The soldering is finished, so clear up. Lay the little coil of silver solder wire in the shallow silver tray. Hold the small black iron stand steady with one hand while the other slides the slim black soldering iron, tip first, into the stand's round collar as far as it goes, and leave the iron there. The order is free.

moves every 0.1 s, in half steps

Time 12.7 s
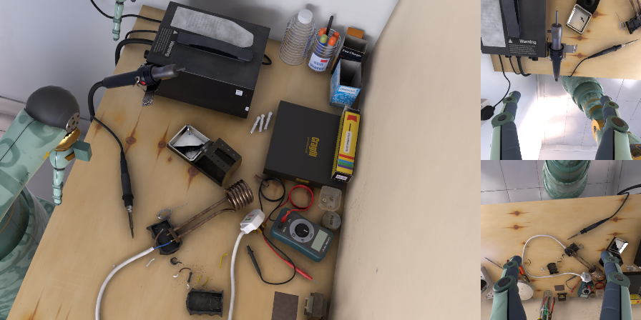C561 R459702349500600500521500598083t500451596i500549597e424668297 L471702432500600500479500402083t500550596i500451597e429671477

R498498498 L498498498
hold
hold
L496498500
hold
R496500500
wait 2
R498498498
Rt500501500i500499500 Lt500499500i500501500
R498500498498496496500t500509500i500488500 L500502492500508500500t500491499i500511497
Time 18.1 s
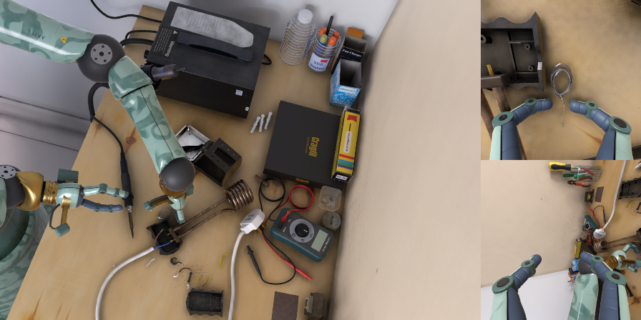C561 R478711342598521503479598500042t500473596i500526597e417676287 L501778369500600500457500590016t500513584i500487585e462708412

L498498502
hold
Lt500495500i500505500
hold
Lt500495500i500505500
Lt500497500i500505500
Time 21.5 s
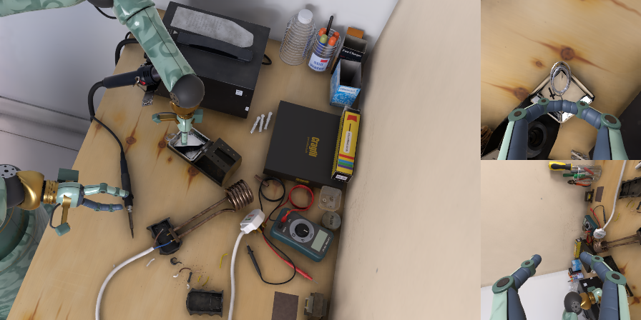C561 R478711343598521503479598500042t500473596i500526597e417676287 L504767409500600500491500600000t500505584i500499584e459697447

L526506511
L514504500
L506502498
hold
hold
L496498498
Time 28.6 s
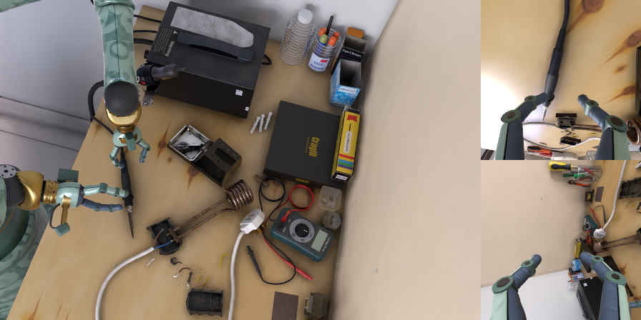C561 R478711343598521503479598500042t500473596i500526597e416676287 L476763387508596472594502535028t500522596i500483596e456695454

L480504489490534492500
L486502492494522494500e500500500
L492500496496510496500e502494496
Le502496496
L498498500500500500500
hold
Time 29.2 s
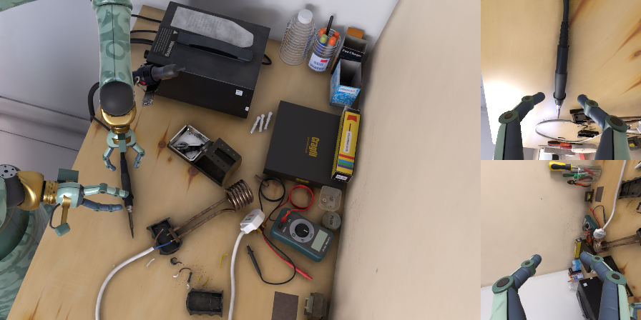C561 R478711343598521503479598500042t500473596i500526597e416676287 L473763386507594466598500521036t500524596i500477597e455695455

L498500500
L498506498
L498516496
L498526492502500500500
L500532488
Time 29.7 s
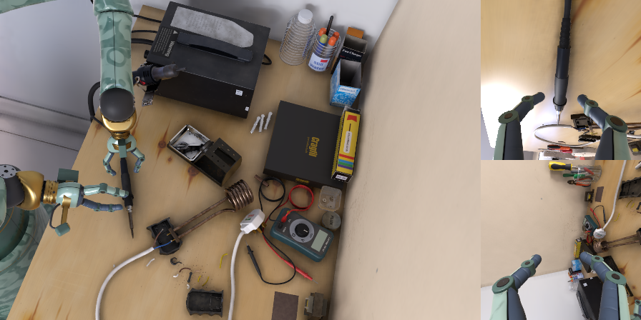C561 R478711343598521503479598500042t500473596i500526597e416676287 L473768384507594467598500521036t500524596i500477597e456697454

L500532488
L500530490
L500522492
L498512496
L498504498
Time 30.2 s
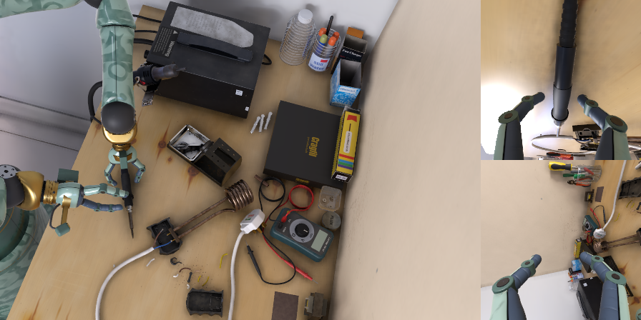C561 R478711343598521503479598500042t500473596i500526597e416676287 L474774382507594467598500521036t500524596i500477597e458701450

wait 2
Lt500495500i500505500
hold
Li500505500
Lt500496500i500505500
Lt500496500i500505500
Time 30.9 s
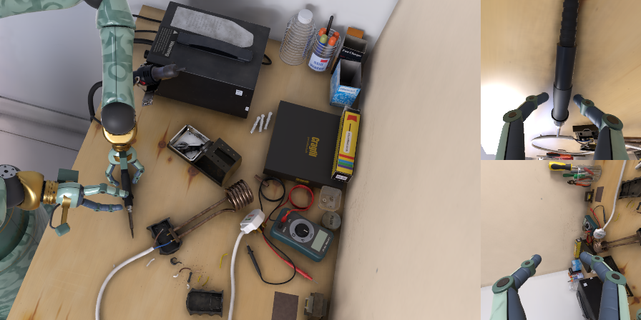C561 R478711343598521503479598500042t500473596i500526597e416676287 L474774382507594467598500521026t500519596i500482597e458702449

Lt500496500i500505500
Lt500496500i500505500
Lt500496500i500505500
Lt500496500i500505500
Li500503500
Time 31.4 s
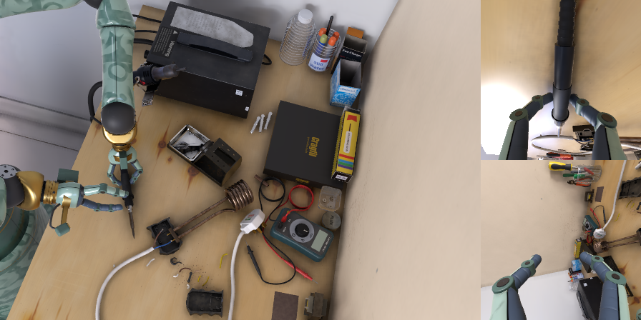C561 R478711343598521503479598500042t500473596i500526597e416676287 L474774382507594467598500521015t500514596i500488597e458702450

Lt500489495i500518491
Lt500478487i500531477
Lt500472479i500537464
Li500536466
Lt500473480i500536466
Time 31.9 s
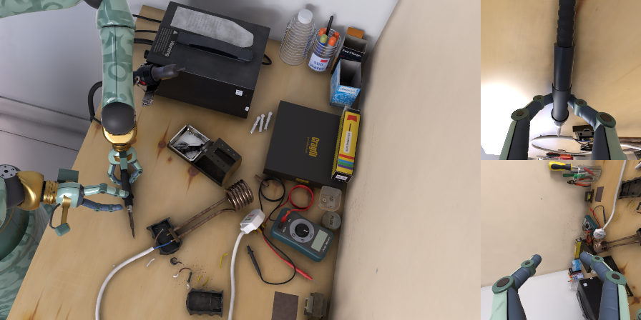C561 R478711343598521503479598500042t500473596i500526597e416676287 L474774382507594467598500521010t500511595i500490596e458702450

Lt500473481
Lt500474482
hold
L498492500
L498480502
L498462502
L498446502502500502500
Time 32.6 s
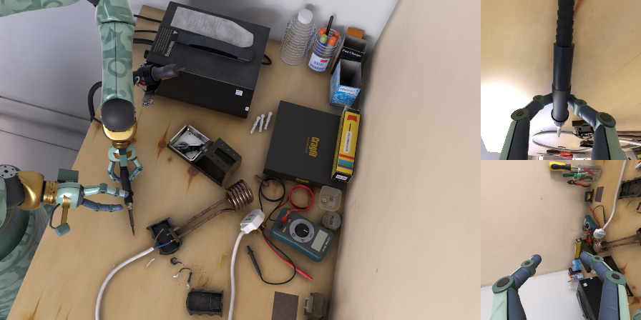C561 R478711343598521503479598500042t500473596i500526597e416676287 L474770382507594467598500521010t500511595i500490596e457699451

L500440510506494504500
L505440520510484508500
R498500502 L507450532518474511500
R500504504500498500500 L507462542524468515500
R508516514502492502500 L509468548527466519500
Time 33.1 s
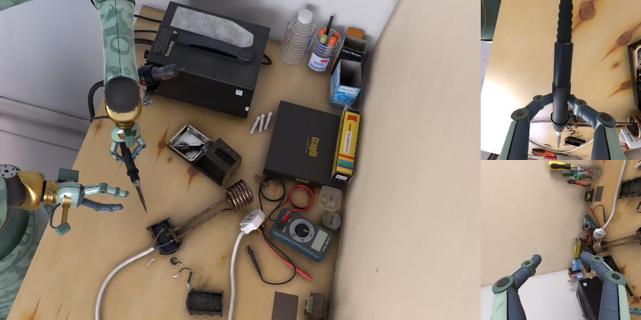C561 R478712343598521503479598500042t500473596i500526597e417677287 L475756389503598481592504538010t500511595i500490596e456691454

R517532528504486504500 L511468548529464519500
R525550545504478506500 L513468548529462519500e502476492
R534564557506472506500 L511470550529462519500e502478492
R538570563508470506500 L511470550529462519500e502482492
R538572563508468508500 L511472550529462519500e504484488
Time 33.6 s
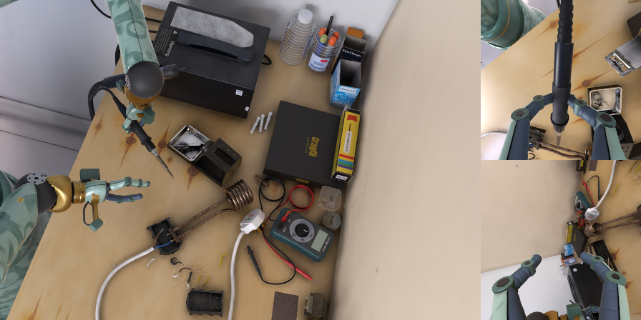C561 R486726356594525524474597500042t500473596i500526597e426685293 L479748403487599506572505569010t500511595i500490596e456685453

R538572563506468508500 L515474546525464517500
R538572563506470508500 L519480539520466515500
R538572563508470508500 L523488533516468516500
R540570561508472508500 L525496525510472514500
R542560555504478506500 L521498517506480510500
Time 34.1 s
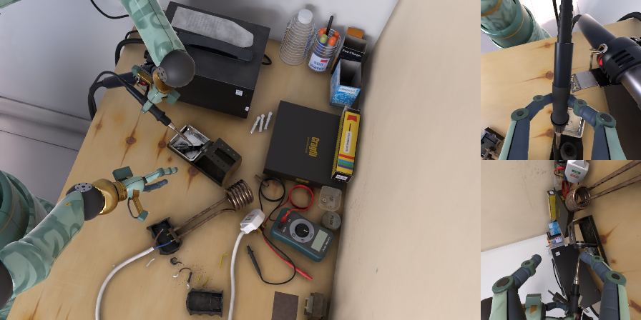C561 R496744372582529549468595498042t500473596i500526597e435702304 L484744413470594516549501587010t500511595i500490596e457684451

R546552551502486502500 L512498512504488506500
R545542543502494500500 L504500504502494502500
R543534535
R533522525500500500500
R520512515
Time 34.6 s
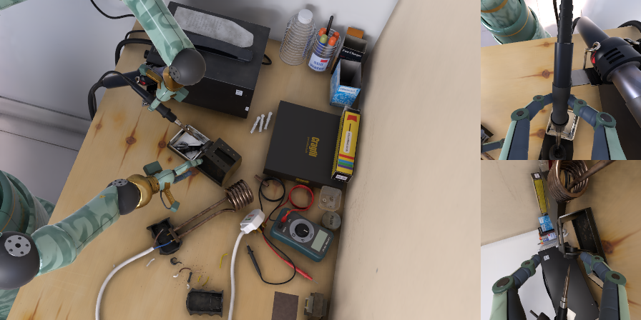C561 R509757384577529557466594497042t500473596i500526597e439715318 L487745415465593515541500591010t500511595i500490596e457685450

R510504508
R502500502
hold
hold
hold
hold
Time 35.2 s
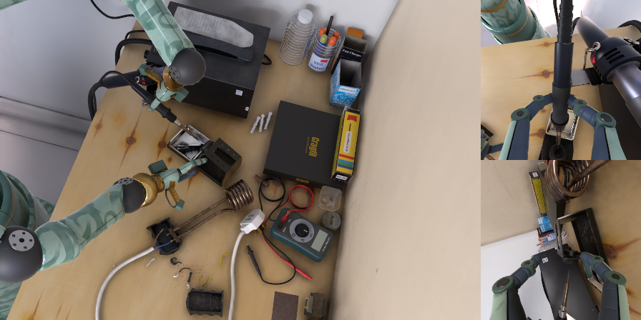C561 R511758386577529557466594497042t500473596i500526597e439716320 L487745415465593515542500591010t500511595i500490596e457685450

R496496496
hold
R496496496
hold
hold
hold
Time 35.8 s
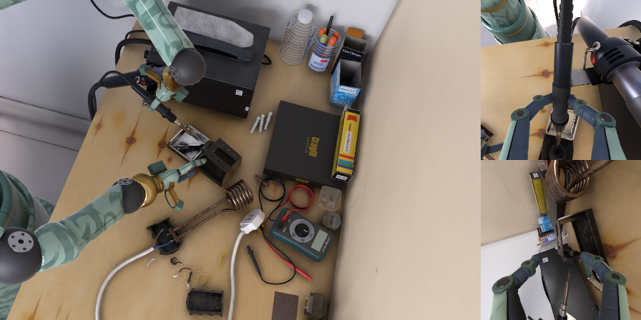C561 R511758385577529557466594497042t500473596i500526597e439716319 L487745415465593515542500591010t500511595i500490596e457685450

R504500506t500505500i500495500
R514504514
R523506521502500500500t500505500
R529508525t500505500i500495500
R525508523t500505500i500495500 Li500537465
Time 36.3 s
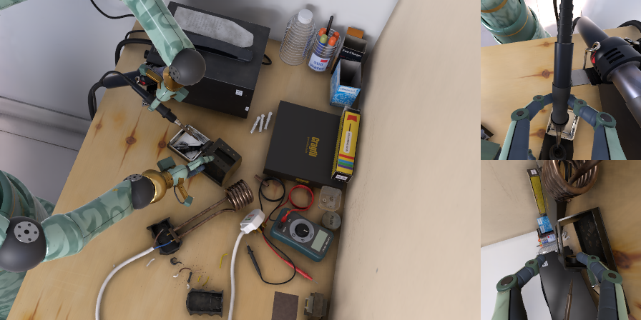C561 R516760389577529557466594498032t500479596i500522597e439721327 L487745415465593516542500591010t500511595i500490596e457685450

R518506515t500505500i500494500
R510504508t500505500i500494500
R502500502t500505500i500494500
Rt500505500i500494500
R496496500500500500500t500505500i500494500
